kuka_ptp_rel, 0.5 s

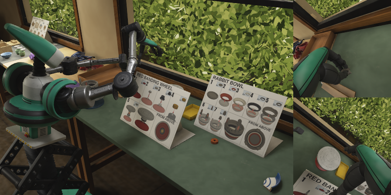R joints 121 55 -71 89 -104 95 -143, 582 -291 1151, 1 0 -100, 99 -12 1, 96, tips 15 -22 117, 21 117 119, 4 116 119, -13 117 115, -29 114 95. L joints 102 -6 -90 36 52 -82 80, 716 9 888, 1 1 -100, -83 -56 -1, 3, tips 15 -37 124, 24 -55 126, 7 -55 125, -10 -41 57, -21 -41 52. Torso joints 177. Base. Camera -593 -1348 1713, 65 61 -45, 66 -75 -6

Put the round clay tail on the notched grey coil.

R: PTP_REL {A1 -0.28, A2 0.13, A3 -0.09, A4 0.10, A5 -0.03, A6 -0.24, A7 0.02}
L: PTP_REL {A1 6.21, A2 20.74, A3 4.31, A4 34.87, A5 4.29, A6 -6.38, A7 -4.40}
L: GRIP(0.0)
SET_torso({t1 1.4})
